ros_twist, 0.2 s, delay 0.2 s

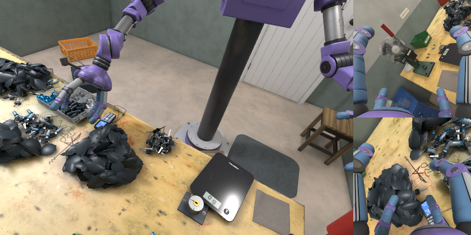R 620 -668 110, 69 -24 -68, -64 22 -73, 155, tips 0 -110 179, 65 0 186, 0 65 186, -65 0 186. L 761 210 325, 45 -88 -12, -89 -45 0, 195, tips 0 110 179, 110 0 179, 0 -110 179, -110 0 179. Camera 1093 -328 616, -72 3 -69, -10 98 14

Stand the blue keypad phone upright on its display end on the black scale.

right_twist: {linear: {x: -0.003, y: 0.000, z: 0.000}, angular: {x: 0.00, y: 0.00, z: 0.00}}
right_gripper: {position: 0.132}
right_thumb: {thumb_x: 0.000, thumb_y: -0.008, thumb_z: -0.003}
right_index: {index_x: -0.019, index_y: 0.000, index_z: -0.008}
right_middle: {middle_x: 0.000, middle_y: -0.055, middle_z: -0.016}
right_ring: {ring_x: 0.019, ring_y: 0.000, ring_z: -0.009}
left_twist: {linear: {x: 0.000, y: 0.000, z: 0.000}, angular: {x: 0.00, y: 0.00, z: 0.00}}
left_gripper: {position: 0.195}
left_thumb: {thumb_x: 0.000, thumb_y: 0.000, thumb_z: 0.000}
left_index: {index_x: 0.000, index_y: 0.000, index_z: 0.000}
left_middle: {middle_x: 0.000, middle_y: 0.000, middle_z: 0.000}
left_ring: {ring_x: 0.000, ring_y: 0.000, ring_z: 0.000}
